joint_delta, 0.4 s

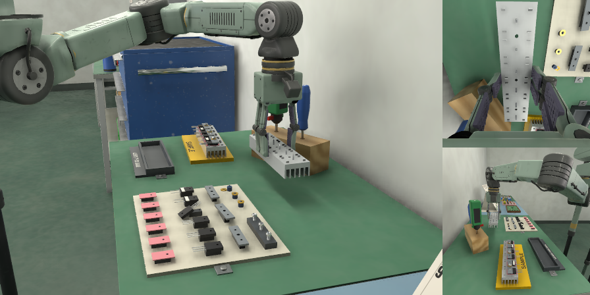R joints -42 104 88 101 77 89 29, 725 -81 858, 1 0 -100, -100 -4 -1, 50. Torso joints 596. Base. Camera 426 -913 1130, 20 93 -30, 98 -22 -1

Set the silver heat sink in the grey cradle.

R339502464648485498509490 B500500500
